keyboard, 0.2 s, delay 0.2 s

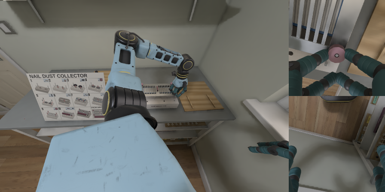R 347 303 8, 0 100 0, -30 0 95, 112, tips 19 -66 131, 19 66 131, -19 66 131, -19 -66 131. L 217 478 436, 3 100 -8, 95 -1 33, 17, tips 20 16 130, 19 -17 131, -19 -5 127, -19 5 126. Base. Head 72 49. Camera 578, 0 75 66, 100 0 0

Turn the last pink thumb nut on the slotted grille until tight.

L> x3 thumb 2 28 13 index 1 -41 26 middle 0 -25 17 ring 0 26 17
